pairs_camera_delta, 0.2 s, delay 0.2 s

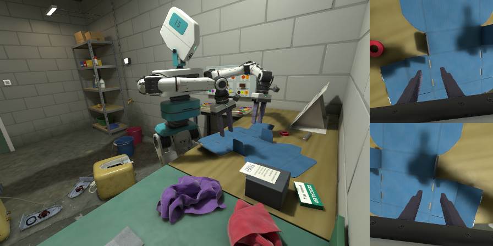R 219 46 870, 22 89 40, -82 39 -41, 50. L 430 -10 990, -9 97 22, -85 5 -53, 50. Base. Camera 437, -6 -94 -32

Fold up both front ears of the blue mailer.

R: position x=-75 y=+4 z=+65 rotation rx=-1.6 ry=-1.4 rz=+3.5 | L: position x=-18 y=-10 z=+97 rotation rx=+2.4 ry=+1.2 rz=-3.4 | base forward=+0 left=+0 turn_left=+0.0
